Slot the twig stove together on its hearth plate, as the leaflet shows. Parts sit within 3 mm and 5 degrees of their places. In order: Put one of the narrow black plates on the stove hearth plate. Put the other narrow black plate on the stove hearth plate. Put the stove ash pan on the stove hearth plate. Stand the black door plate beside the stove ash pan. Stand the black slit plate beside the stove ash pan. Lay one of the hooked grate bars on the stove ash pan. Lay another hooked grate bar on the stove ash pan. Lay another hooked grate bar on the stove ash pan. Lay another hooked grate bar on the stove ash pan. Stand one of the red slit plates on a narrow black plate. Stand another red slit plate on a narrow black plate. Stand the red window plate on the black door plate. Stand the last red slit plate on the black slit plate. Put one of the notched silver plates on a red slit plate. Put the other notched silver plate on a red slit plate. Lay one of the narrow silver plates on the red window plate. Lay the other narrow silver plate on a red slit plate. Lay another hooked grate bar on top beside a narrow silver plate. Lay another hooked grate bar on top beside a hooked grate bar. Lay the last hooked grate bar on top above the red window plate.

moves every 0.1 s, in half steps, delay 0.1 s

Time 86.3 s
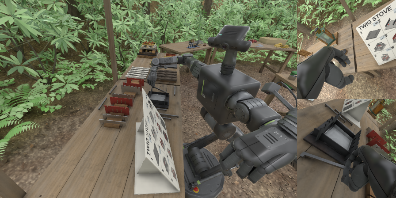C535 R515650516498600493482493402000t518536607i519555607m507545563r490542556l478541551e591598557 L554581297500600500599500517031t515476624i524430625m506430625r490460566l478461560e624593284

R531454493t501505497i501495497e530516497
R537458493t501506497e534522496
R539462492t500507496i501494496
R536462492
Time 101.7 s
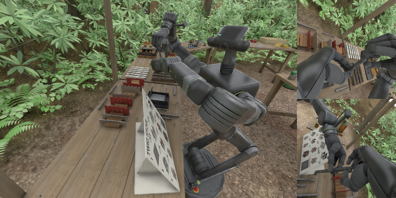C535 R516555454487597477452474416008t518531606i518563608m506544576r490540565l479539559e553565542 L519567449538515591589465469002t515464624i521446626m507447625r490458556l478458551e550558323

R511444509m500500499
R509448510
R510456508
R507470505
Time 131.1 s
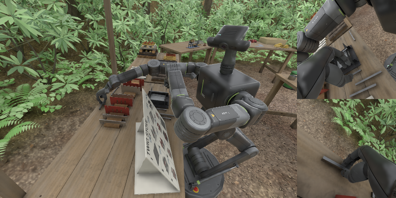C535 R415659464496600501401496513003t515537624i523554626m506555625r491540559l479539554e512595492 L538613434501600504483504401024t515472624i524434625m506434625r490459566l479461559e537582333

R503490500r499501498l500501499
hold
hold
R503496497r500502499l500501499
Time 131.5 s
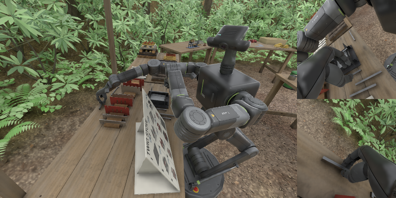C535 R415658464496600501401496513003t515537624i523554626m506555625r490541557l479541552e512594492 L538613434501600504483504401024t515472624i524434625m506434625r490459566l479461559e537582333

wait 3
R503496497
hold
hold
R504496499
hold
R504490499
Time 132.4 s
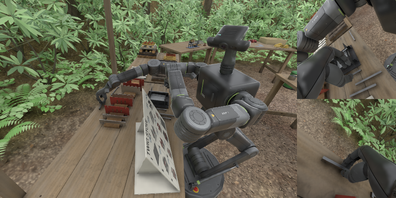C535 R415658464496600501401496513003t515537624i523554626m506555625r490542556l478542551e512594492 L538613434501600504483504401024t515472624i524434625m506434625r490459566l479461559e537582333

R503462497
R504428499
R520394501500492500500
R544386506500484500500e521434565
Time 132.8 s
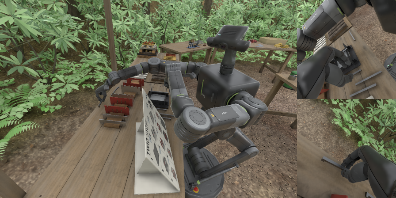C535 R415649464496600501401496513003t515537624i523554626m506555625r490542556l478542551e513591493 L538613434501600504483504401024t515472624i524434625m506434625r490459566l479461559e537582333

R576394509500472500500e542434600
R604412514500462500500e554450616
R622436516499452499500e570472625
R632452518497446500500e575488618
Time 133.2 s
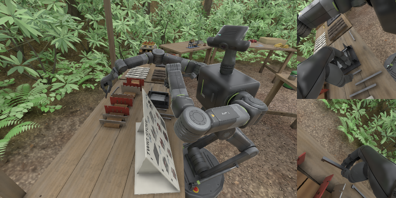C535 R429631466495600500400495494003t515537624i523554626m506555625r490542556l478542551e519580511 L538612434501600504483504401024t515472624i524434625m506434625r490459566l479461559e537582333

R637470517499444499500e584498610
R637480517499446499500
R638486515499444499500
R639492517499444499500
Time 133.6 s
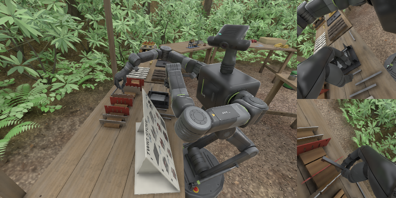C535 R455625470495600498409494459003t515537624i523554626m506555625r490542556l478542551e535578532 L538612434501600504483504401024t515472624i524434625m506434625r490459566l479461559e537582333

R638498515499444499500
R641504518499444499500
R639508517497444497500
R639510517497444497500 L503498497
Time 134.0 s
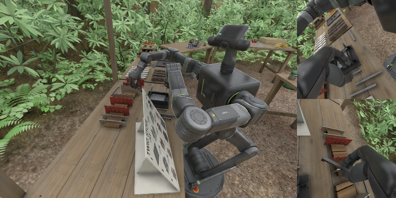C535 R481625473496600496429494430003t515537624i523554626m506555625r490542556l478542551e552584546 L538613434501600504483504401024t515472624i524434625m506434625r490459566l479461559e537582333

R639516517499444496500
R637518517500444497500
R632524515499446499500t504518493r500501500
R621528514499452499500e578526518
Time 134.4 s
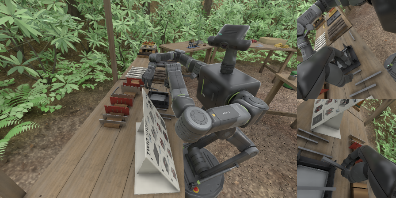C535 R507629477498600494459494409003t515537624i523554626m506555625r490542556l478542551e569589554 L538613434501600504483504401024t515472624i524434625m506434625r490459566l479461559e537582333

R590538510499464499500e559522511
R555540504500478497500e535516506
R525526501e515504502
R510512499500496497500e506502500
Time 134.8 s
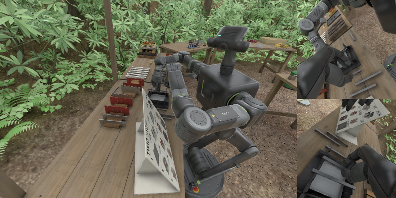C535 R523636479500600494479494402003t515537624i523554626m506555625r490543556l478542551e582593557 L538613434501600504483504401024t515472624i524434625m506434625r490459566l479461559e537583333

hold
R501498499
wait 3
R500498500
hold
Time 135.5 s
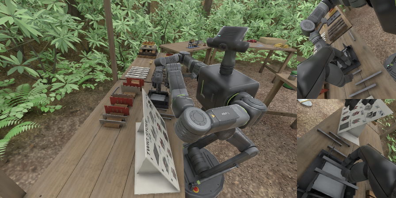C535 R523637479501600494480494402003t515537624i523554626m506555625r490543556l478542551e582593557 L538613434501600504483504401024t515472624i524434625m506434625r490459566l479461559e537583333

hold
hold
L468506497500484500500
Rt502518494 L431516498497466500500
R500498497 L395526498494450500500
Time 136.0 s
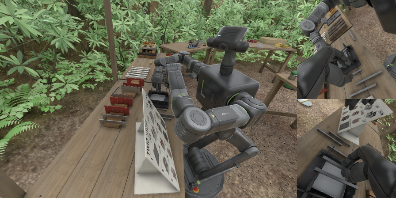C535 R523637479501600494480494402003t515537624i523554626m506555625r490543556l478542551e582593557 L537613434501600504486504401024t515472624i524434625m506434625r490459566l479461559e537583333

L388532499494446500500e498488507
L402532499496452501500
L425530498497462503500
L459518499500478503500
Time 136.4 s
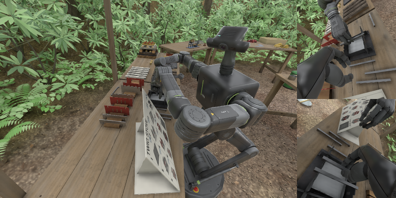C535 R522637479501600494480494402003t515537625i523554626m506555625r490543556l478542551e582593557 L517619433501600501519501402024t515472624i524434625m506434625r490459566l479461559e537582334

hold
hold
hold
hold
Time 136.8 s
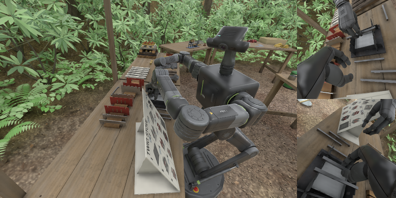C535 R522637479501600494480494402003t515537625i523554626m506555625r490543556l478542551e582593557 L511621433500600501528501404024t515472624i524434625m506434625r490459566l479461559e536582334

hold
R503504500497500503500
R503510500494502503500
R503518500
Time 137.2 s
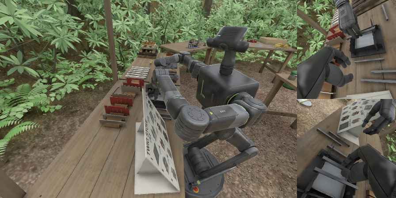C535 R522637479500600492480493402003t515537625i523554626m506555625r490543556l478542551e582593557 L511621433500600501528501404024t515472624i524434625m506434625r490460566l479461559e536582334

R501518499
R501518499
R501514499
R503510497
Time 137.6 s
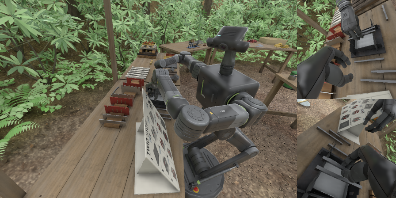C535 R522641479500600491479491403003t515537625i523554626m506555625r490543556l478542551e583594557 L511621433500600501528501404024t515472624i524434625m506434625r490459566l479461559e536582334

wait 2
R501496499
hold
Rt501509497i499495498m500496498
R501498499t499500500i500499500m500499500
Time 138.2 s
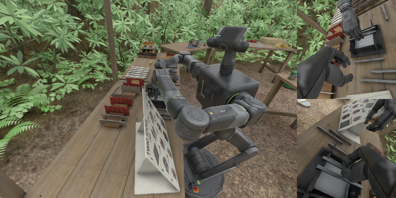C535 R522642479500600491479491403003t515537625i523554626m506555625r490543556l478542551e583594557 L511621433500600501528501404024t515472624i524434625m506434625r490459566l479461559e536582334

R501500499t500499500i500501500m500501500
Rt500499500i500502500m500502500
Rt500498500i500502500m500502500
Rt500497500i500503500m500503500
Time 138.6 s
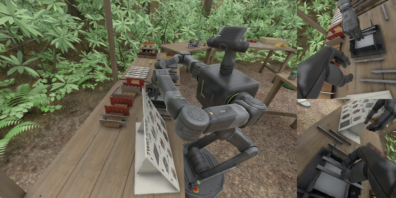C535 R522642479500600491479491403007t514535625i524556626m506557625r490543556l478542551e583594557 L511621433500600501528501404024t515472624i524434625m506434625r490459566l479461559e536582334

R500486492t500495500i499504500m500504500
R500464479t500494500m500502500
R497462452501498501500i500502500
R493486420504496502500
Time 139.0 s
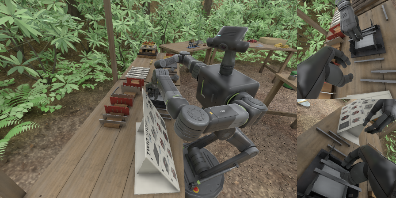C535 R522639477500600491479491403015t514530625i523560626m506561625r490543556l478542551e582593557 L511621434500600501528501404024t515472624i524434625m506434625r490459566l479461559e536582334

R489518399507496502500t501502500i500502500r500498503l500500502
R488534395506496500500t501503500i500501499r500497504l500499503
R490540406504496502500r500498506l501498506
R494538427t500502500e422496468
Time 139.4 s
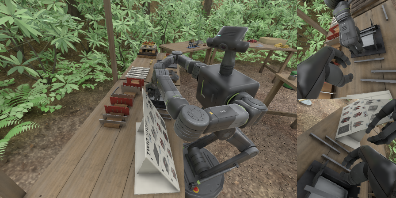C535 R520642459500600495482495402014t515531625i523561626m506560625r490541559l478541553e564592552 L511621433500600501528501404024t515472624i524434625m506434625r490459566l479461559e536582334

R498528453l500500503e452498476
R501512477r500500502l500500502
R503502492r500500502l500500502
Rm500501500r500500502
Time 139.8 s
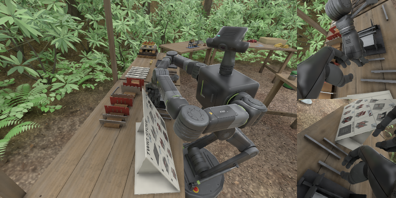C535 R519647451499600495483495402013t515533625i523561625m506560625r490540563l479540558e553592547 L511621433500600501528501404024t515472624i524434625m506434625r490459566l479461559e536582334

Rr500500502
R500500500t500498500i501502500m500502500 L506496497500502500500
R500516500m500502500l500499501 L536484498500516500500
R501534499i500501500 L571470498503532500500
R503546497 L602458499503548500500
